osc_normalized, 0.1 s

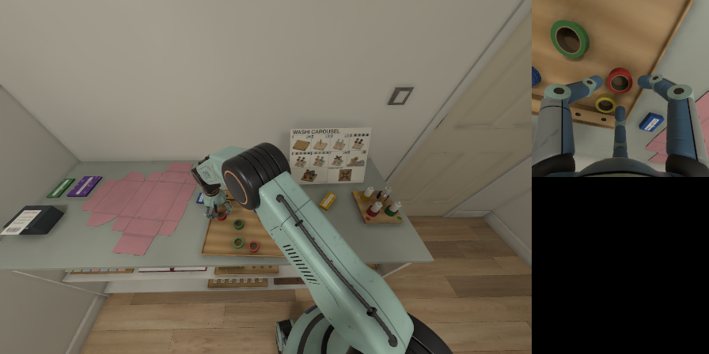R 504 353 61, 1 0 -100, 37 93 0, 58, tips 0 -37 147, 32 18 147, -32 18 146. Base. Head -8 48. Camera 47 200 766, 67 -9 -74, -13 -99 0

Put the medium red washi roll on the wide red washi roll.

[0.004, -0.005, -0.045, 0.000, 0.000, 0.000, 0.18, 0.000, 0.000, 0.000, 0.000, 0.000, 0.000, 0.000, 0.000, 0.000, 0.000, 0.000, 0.000, 0.000, 0.000]
